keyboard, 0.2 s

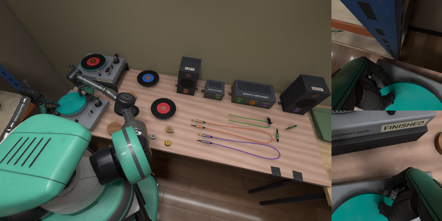R -533 819 654, -58 80 -16, 66 58 49, 11, tips 17 35 122, 21 63 125, 4 59 124, -13 59 121, -27 61 109. L -668 818 560, 37 80 48, 69 -58 43, 13, tips 15 -34 123, 21 -63 126, 4 -61 124, -12 -58 121, -28 -60 110. Base. Camera 913, 1 84 55, 100 -1 0

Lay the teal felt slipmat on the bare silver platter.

R> d4 r2 w2 z6 index 0 1 0 middle 0 2 0 little 0 1 0 L> a3 r1 s2 z4 thumb 0 1 0
